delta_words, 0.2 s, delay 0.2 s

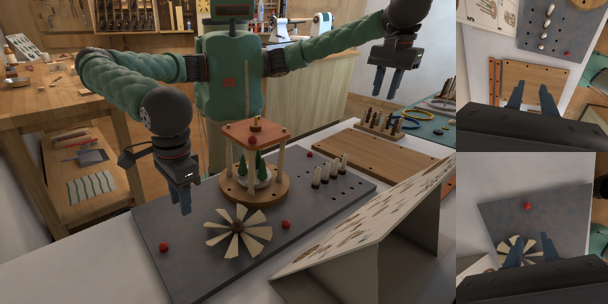R -108 363 412, 0 100 1, -60 0 80, 35. L 432 216 690, 0 100 0, -55 0 83, 31. Camera 1287, -1 50 87, 100 2 0

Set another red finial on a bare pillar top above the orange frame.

R left 46 down 44 near 35 cw 4 L near 1 tipaway 0
